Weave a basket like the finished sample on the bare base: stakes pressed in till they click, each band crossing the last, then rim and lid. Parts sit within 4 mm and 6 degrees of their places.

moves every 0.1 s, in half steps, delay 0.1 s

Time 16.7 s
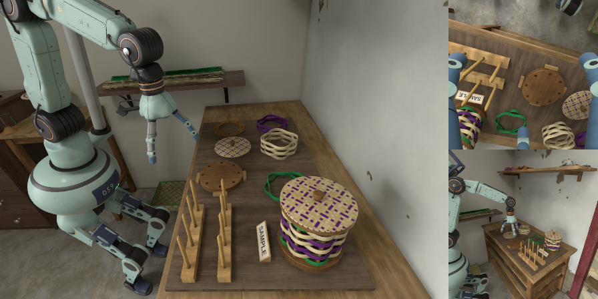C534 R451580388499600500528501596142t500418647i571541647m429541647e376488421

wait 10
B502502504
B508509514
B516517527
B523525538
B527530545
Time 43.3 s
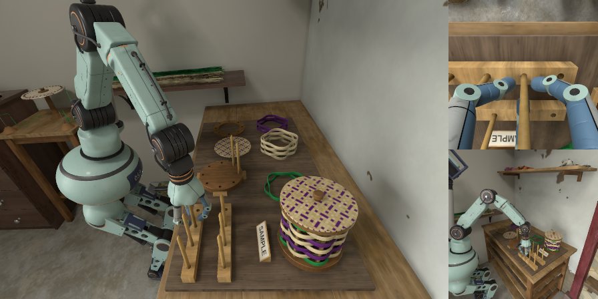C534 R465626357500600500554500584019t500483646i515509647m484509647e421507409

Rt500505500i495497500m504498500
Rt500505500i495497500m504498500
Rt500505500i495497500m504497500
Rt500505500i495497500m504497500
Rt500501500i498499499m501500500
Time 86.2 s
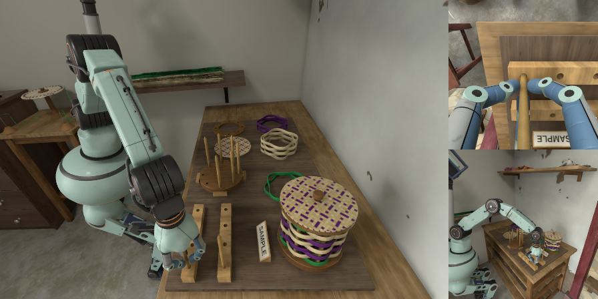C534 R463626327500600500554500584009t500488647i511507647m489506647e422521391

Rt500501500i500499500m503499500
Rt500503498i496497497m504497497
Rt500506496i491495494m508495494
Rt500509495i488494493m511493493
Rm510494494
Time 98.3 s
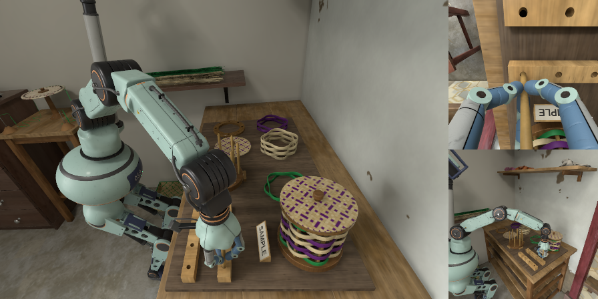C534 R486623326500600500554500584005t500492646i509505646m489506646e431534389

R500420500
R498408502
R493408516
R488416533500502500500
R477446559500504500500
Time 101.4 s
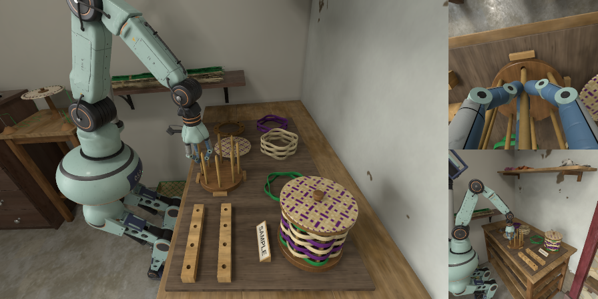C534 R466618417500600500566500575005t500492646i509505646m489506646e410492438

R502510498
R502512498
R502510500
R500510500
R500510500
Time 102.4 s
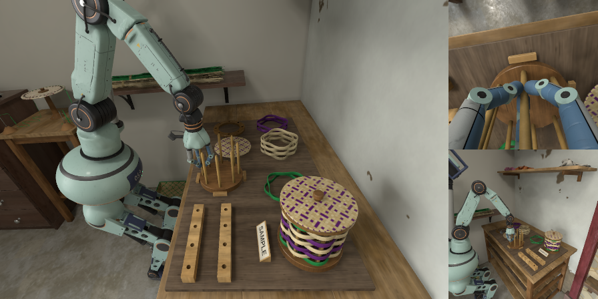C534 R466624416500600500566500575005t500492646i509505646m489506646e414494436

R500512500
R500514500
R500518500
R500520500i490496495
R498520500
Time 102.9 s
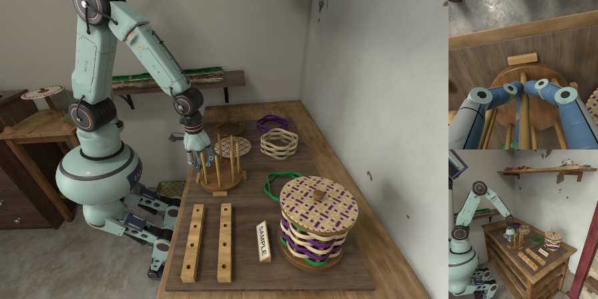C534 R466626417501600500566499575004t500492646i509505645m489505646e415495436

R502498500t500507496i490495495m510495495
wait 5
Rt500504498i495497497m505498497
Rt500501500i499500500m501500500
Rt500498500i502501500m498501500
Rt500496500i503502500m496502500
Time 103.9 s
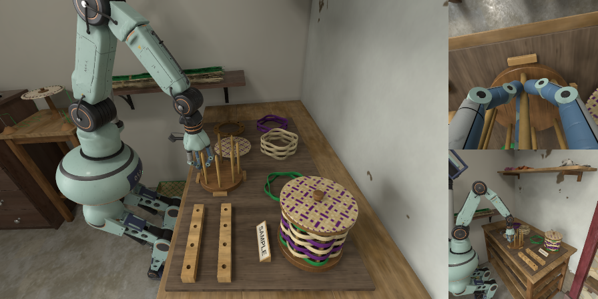C534 R466625417500600500566500575007t500490647i510505646m488506646e415494436

Rt500493500i505503500m495503500
Rt500493500i505504500m497503500
Rt500496500i503503500m500501500
Ri501501500
R500496500
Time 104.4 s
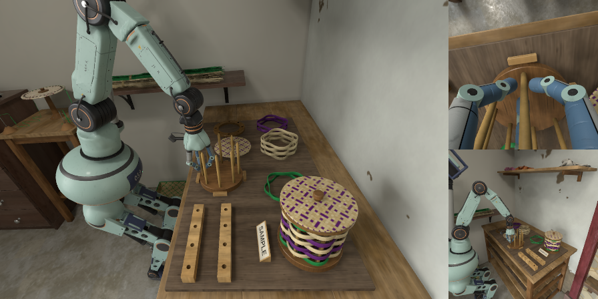C534 R466625417500600500566500575019t500483647i515509646m485508646e415494436

R500486500
R500470500
R500448500
R500426500
R500410500
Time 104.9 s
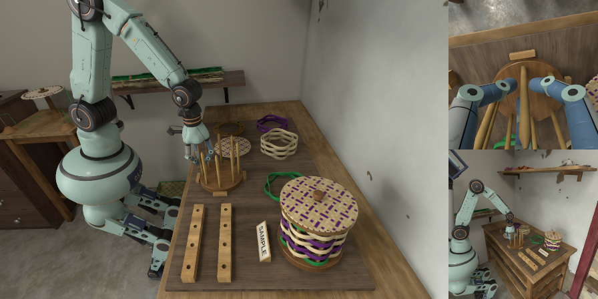C534 R466614416500600500566500575018t500483647i515509646m485508646e407490439

R506404497t500498500i501501501m498501501
R515406493500498502500
R539430482500494502500i501501500
R571468466500490500500
R591494456500488500500
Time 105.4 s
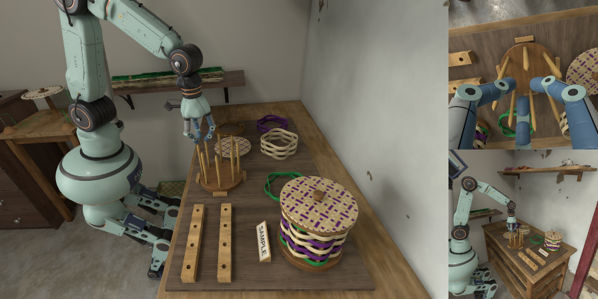C534 R475593412500600500563500578022t500481647i516509646m484509647e404489440

R595502455500488500500
R593502456500488500500
R593502456500486498500
R593510456500486498500
R592522458500488498500
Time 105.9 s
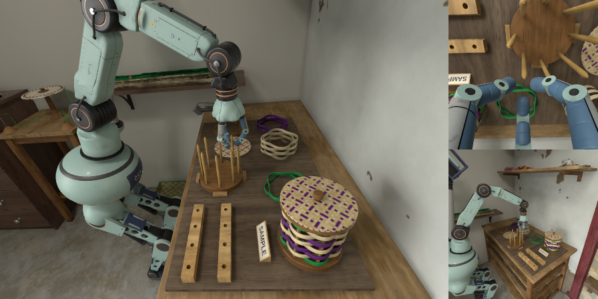C534 R501594400499600501553500585022t500481647i516510646m484509647e425502430

R584540462500490498500
R575558465500490498500
R563574470498492498500
R548584477498494498500
R537584483500494498500
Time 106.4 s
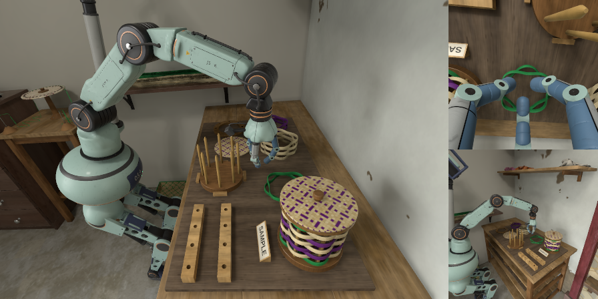C534 R520611391499600500546500589022t500481647i516510646m483509647e443523422

R530576486
R521556492500498498500
R509536496
R502520500
R500508500
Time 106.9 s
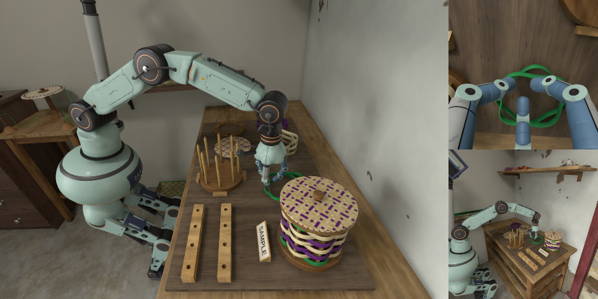C534 R525625389499600500544500590022t500481647i516510646m483509647e449534419

hold
hold
R499508496
R499522494
R498538490500502500500
R496548491
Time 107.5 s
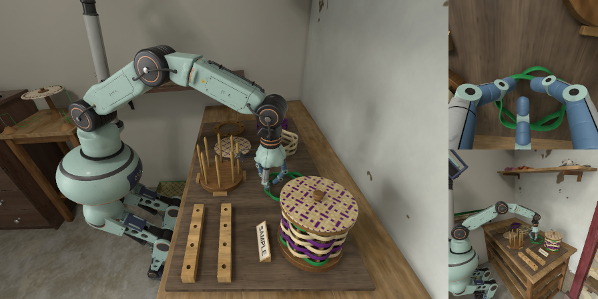C534 R525628388500600500544500590022t500481647i516510646m483509647e449536418

R499542492
R499528496
R500514500
hold
R500500500
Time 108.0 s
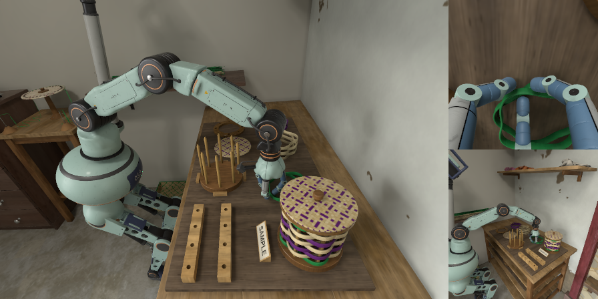C534 R524637387500600500545500590022t500481647i516510646m483509647e451539417

R500500500500502500500t500505500i496498500m505497500
hold
Rt500505500i496498500m505497499
Rt500505500i496497500m506497499
Rt500505500i496497500
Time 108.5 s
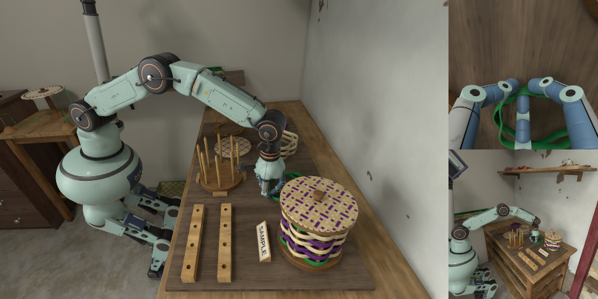C534 R524637387500600500545500589012t500486647i513508646m488506647e451539417

Rt500505500i496497500m504498500
Rt500501500i495497500m500501500
Rt500503498i496498498m504498498
Rt500507496i492496495m510494494
Rt500511494i488494491m515490490
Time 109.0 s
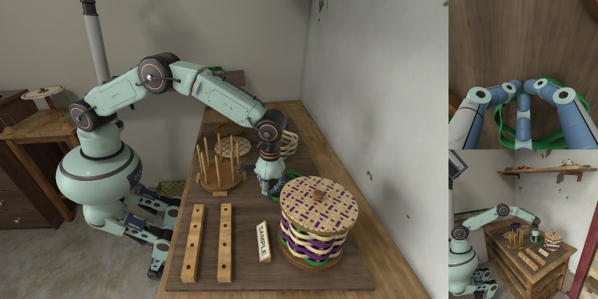C534 R524636387500600500545500589004t500490646i508504647m491506647e451539417

Rt500511494i488495492m515490490
Rm515489490
hold
Ri489497494
Rm514489491
R500498500
R500490500
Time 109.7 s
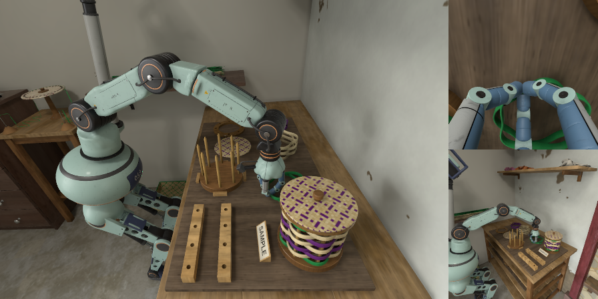C534 R524636387500600500545500589001t500492645i507503645m492505646e451539418

R498476500
R494454501500496498500
R490434502500494498500i488498494m514488489
R482414503500492500500
R474402505500488502500
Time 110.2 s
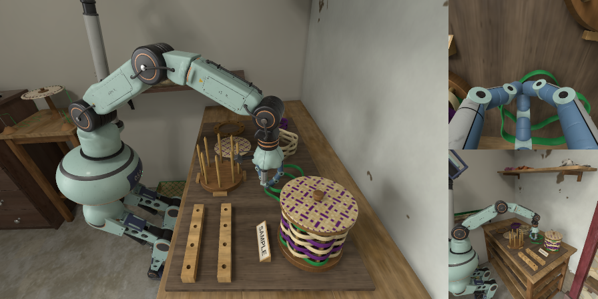C534 R522622387501600500542500591000t500492645i507503645m492505646e446529419

R471400508500486500500
R465402509502484500500
R451414511502476500500t499510495i488499495m514488490
R438430516502470500500
R428450518502466500500
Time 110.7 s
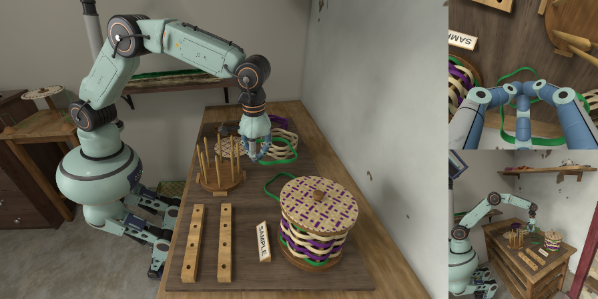C534 R510597390502600501522498597000t500492646i506503645m492505646e432510424

R426472518502464500500
R426488518500464498500
R426496518500464498500t499510495i489500494m514487489
R426500518502464500500
R428500516502464500500
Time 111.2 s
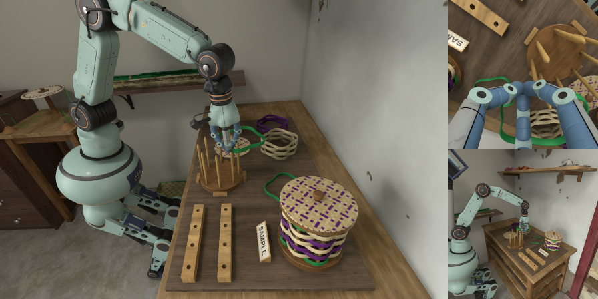C534 R489593395503600503488497599000t500492646i506503645m492505646e416496431

R436500514500468498500
R447502512500474498500
R465508509500484500500
R482512503500492502500t499509495i490500496
R494510501500496502500
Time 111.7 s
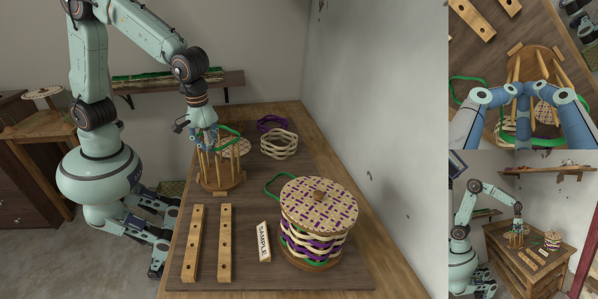C534 R477594398504600504468498595001t500492646i506503645m492505646e408491434

hold
Rt499509495i490501495m515486488
hold
hold
R502506500502498500500
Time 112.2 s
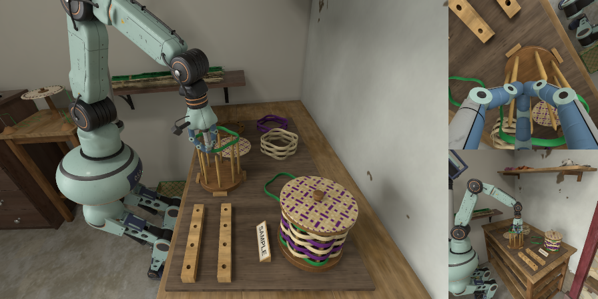C534 R477595398503600504467498594001t500492646i507504645m492505646e408491434

R504514499
R504524499500498500500
R504530499t499509495i490502496
R502532500
R500536500
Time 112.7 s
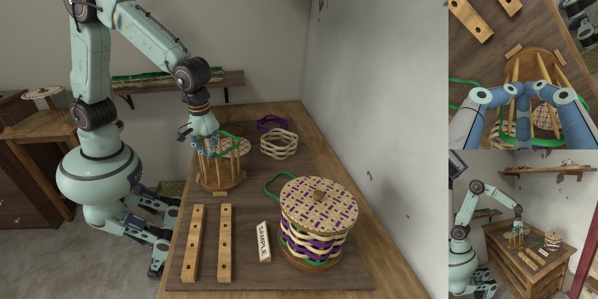C534 R478602398503600504466497594001t500492646i507504645m492505646e411493432

R500544500t499509495i491502496
R500550500t499509495
R500560500t499509495
R502564500t499509495i491502497m515485487
R500558500t499509495
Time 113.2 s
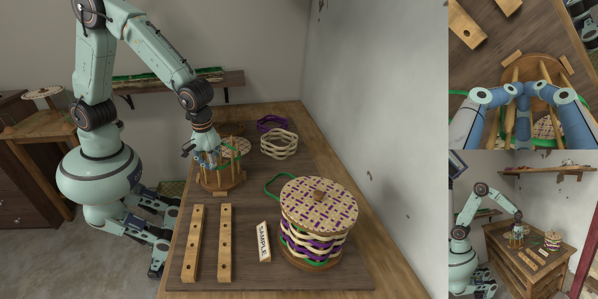C534 R478617398503600505465497594001t500492646i507504645m492505646e418498429

R500546500t499509495
R500530500t499509495
R500518500t499507496i494500497m512490491
R500510500t500502499i498501499m504496497
Rt500499500i501501500m499500500
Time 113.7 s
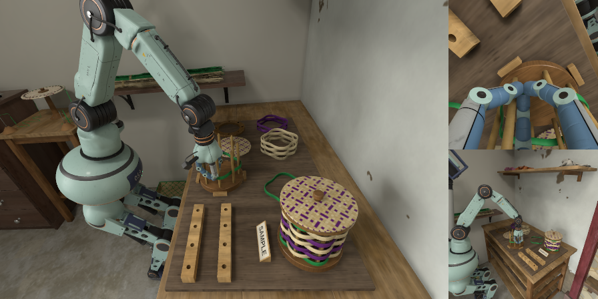C534 R478624398503600504465497594001t500492646i507504645m491505646e422501427

R500502500t500497500i503502500m497501500
Rt500495500i504503500m496502500
Rt500493500i506504500m496502499
Rt500495501i504503501m497501500
Rm499500500
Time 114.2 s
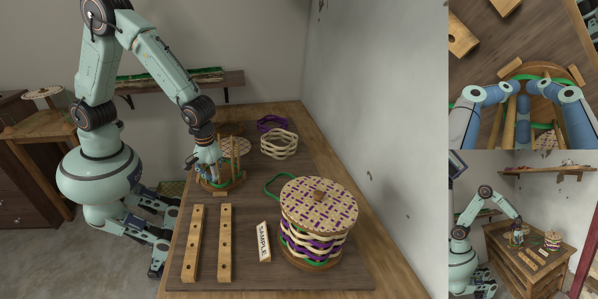C534 R478625398503600504466497594014t500485646i513507645m486508646e422501427

hold
hold
R500492500
R500482500
R498464500498500500500
R500446500
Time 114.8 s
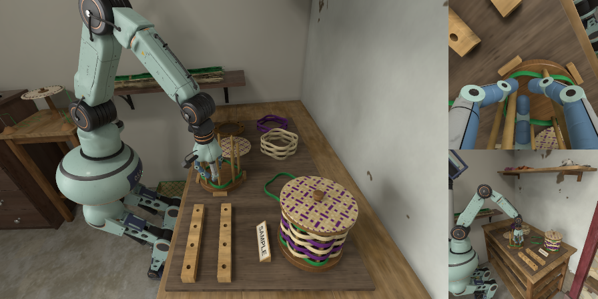C534 R478620398503600504466497594015t500484647i513508646m486508646e420499428

R500424500496500503500
R500408500497500505500t500498500i503501500m498501500
R507406507497500505500t500497500m497502500
R521412516496500503500
R547440532
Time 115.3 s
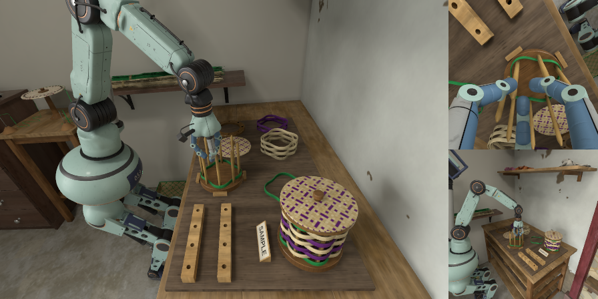C534 R480597400501600500466500594020t500482647i516509646m484509646e411492434

R572478545
R585498553500500502500
R588502557
R586508557
R586514557
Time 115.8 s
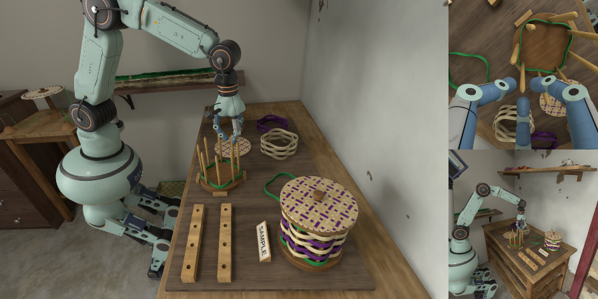C534 R502594414500600500466500594022t500481647i516509646m483510646e424500436

R584520555
R584528555502502498500
R581536554
R577540551
R577544551
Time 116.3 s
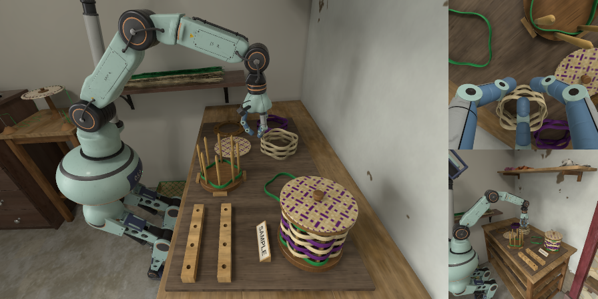C534 R524603429500600500467500594022t500481647i516509646m483510646e441516439

R576544549
R567542542
R556538536
R537530524
R518524511
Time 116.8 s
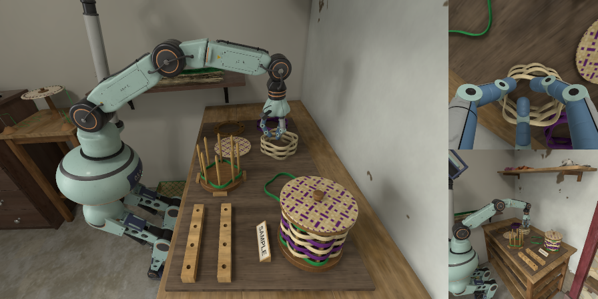C534 R541614439500600500467500594022t500481647i516509646m483510646e455537443

R507514503
hold
hold
R500510498
R499522496
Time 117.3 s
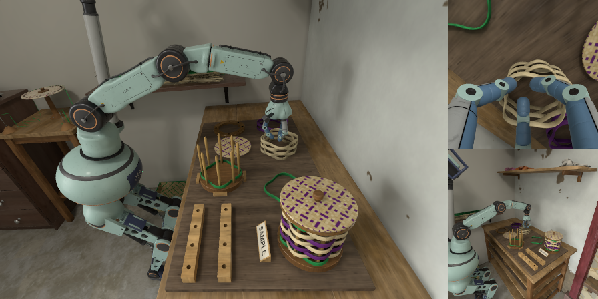C534 R542616440500600500467500594022t500481647i516509646m483510646e456539443

R499538496
R497548496
R500542498
R500528500
R500514500
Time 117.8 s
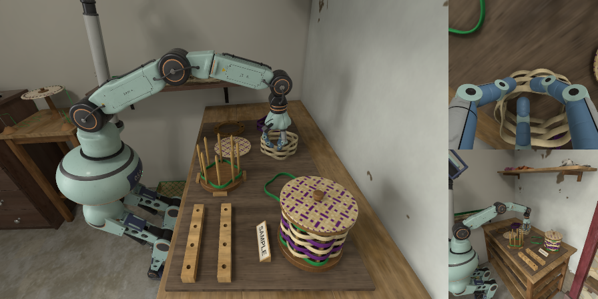C534 R541626439500600500467500594022t500481647i516509646m483510646e457542443

hold
R500500500
Rt500505500i496498500m504498500
hold
Rt500505500m504498500
Rt500505500i496498500m504498500
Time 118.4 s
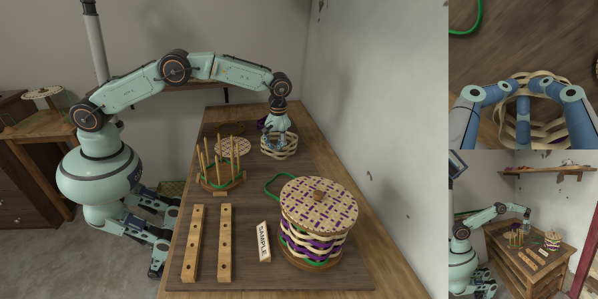C534 R541627439500600500467500594013t500486647i513507646m487508646e457542443

Rt500505500i496498500m504498500
Rt500505500i496498500m504498500
Rt500505500i496498500m504497500
Rt500501500i496498500m500499500
Ri496498500
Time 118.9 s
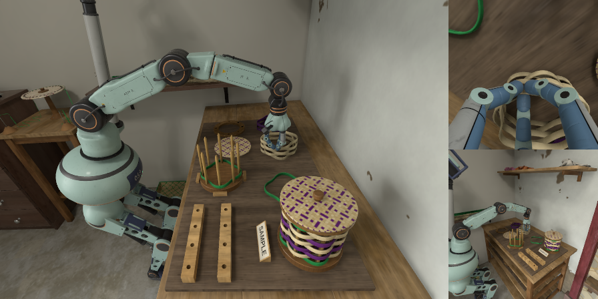C534 R541627439501600500467500594004t500491648i508505647m490506648e457542443

Ri495497500
Rt500507497i495497497m508495496
Rt500511494i490494492m514492492
Rt500514493i486492489m518490490
Rt500513493
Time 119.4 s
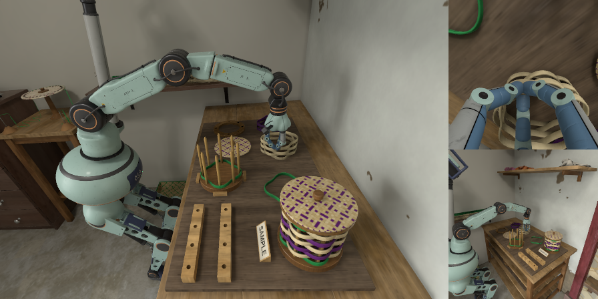C534 R541627439500600500467500594000t500493646i506503646m491505647e457542443

Rm516491490
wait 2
R500490500
R498480498500502502500
R487466494500504500500
R473456489500508500500
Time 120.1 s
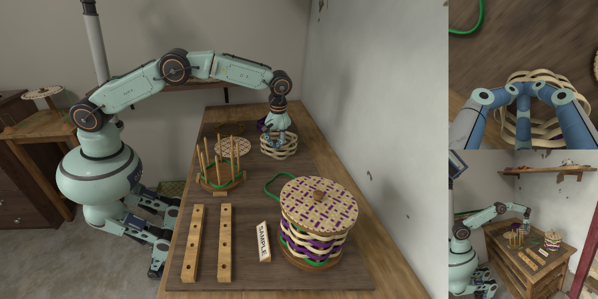C534 R541624439500600500468500595000t500494646i506503646m491505647e455539442

R452446481500514500500
R434446474500520500500
R425444469500522500500
R423442468500522500500
R425444469500522500500
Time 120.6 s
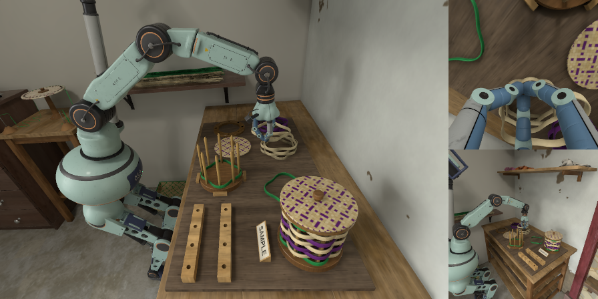C534 R525609432501600500484500599000t500494646i506503646m491505647e440515440

R425446467500524500500
R420450466502524500500
R416458465502526500500
R414468465500526500500
R412476464500526500500
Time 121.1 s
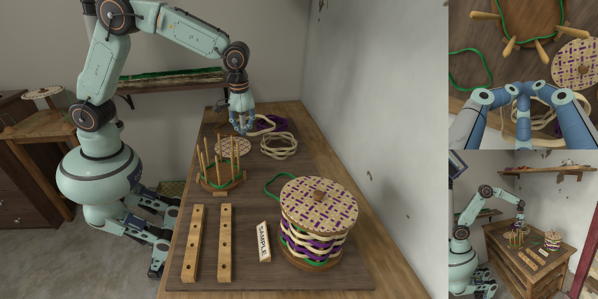C534 R503596423504600500507499600000t500494646i506503646m491505647e420497439

R411486462502528500500
R409494462502528502500
R409498462500528502500
R414500463500526500500m515489490
R425500469500522500500
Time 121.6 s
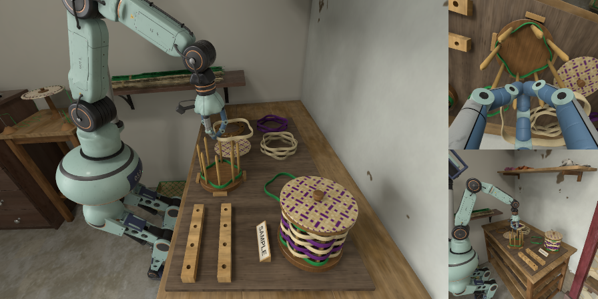C534 R478593413505600500533498594000t500494646i506503646m491505647e402488440

R440502475500518500500
R464508484500512500500
R484512493
R495510497
R500504498500500502500
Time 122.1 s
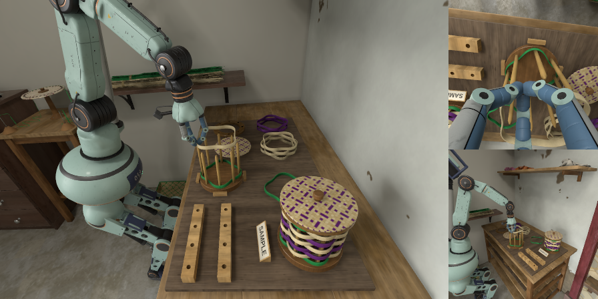C534 R466595408506600500544497590000t500493646i506503646m491505647e397486441

R500500500
hold
R500500500
R500506500
R502514500500502500500
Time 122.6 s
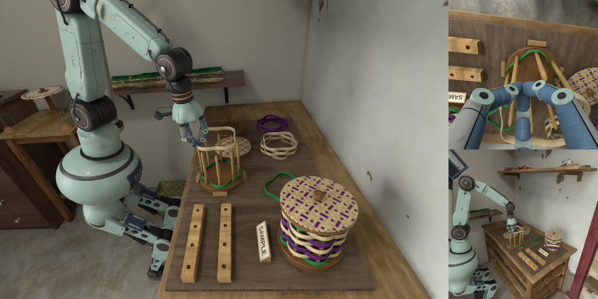C534 R466595408505600500544497590000t500493646i506503646m491505647e397486441

R502522500
R500530500
R500534500
R500536498
R500542498
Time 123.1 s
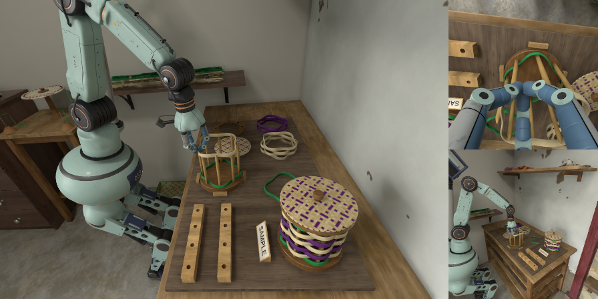C534 R467604408505600501545497589000t500493646i506503646m491505647e402488439

R500552500
R500560500
R500564500
R500558500
R500546500
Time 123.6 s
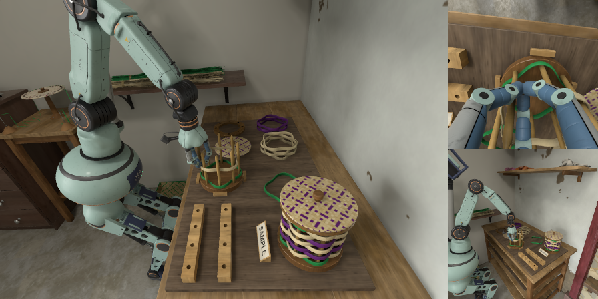C534 R467620408505600501544497590000t500493646i506503646m491505647e411493435

R500530500
R500518500t500509495i490494493m512492492
R500508500t500503499i496498498m504497498
R500504500t500499500i501501500m499500500
R500502500t500497500i503502500m497501500
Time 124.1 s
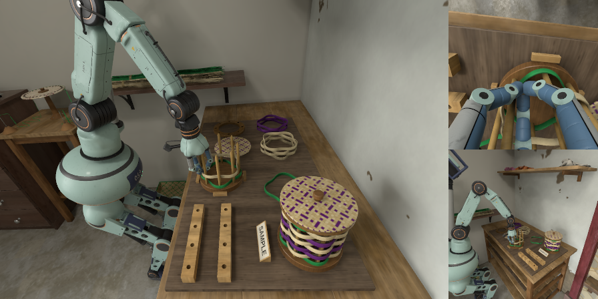C534 R467625408505600501544497590002t500492647i507504646m490506647e414494433

Rt500495500i504502500m496502500
Rt500493500i506503500m495503499
Rt500494500i505503500m497502499
Rm500501500
Rm501500500
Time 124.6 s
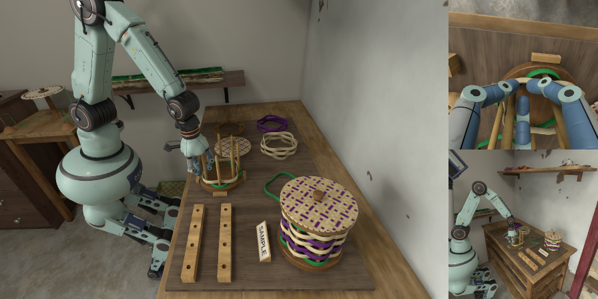C534 R467625408505600501544497590016t500484647i513507646m485509647e414494433

hold
hold
R500492500
R500482500
R500464500
R500442500498502502500
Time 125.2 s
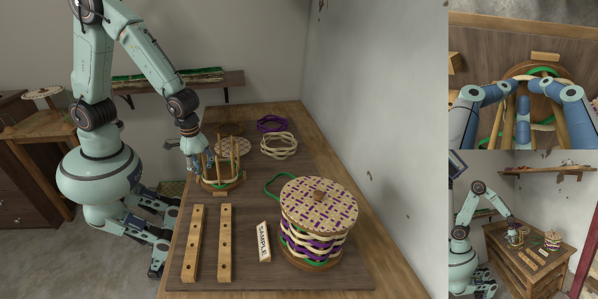C534 R467620408505600501544497590016t500484647i514508646m486508647e411493435

R500422500499500504500
R500406502501500506500t500497500i502502500m498501500
R508406511501498506500i503502500
R519416527499496504500
R534444551501492504500
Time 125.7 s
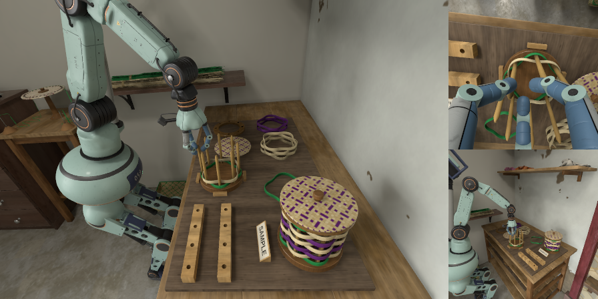C534 R469597411501600499544500590021t500481647i516509646m484509647e400487440

R550480572500486502500
R560500582500484502500
R561504588502486500500
R559510586502486500500
R559514585502486500500
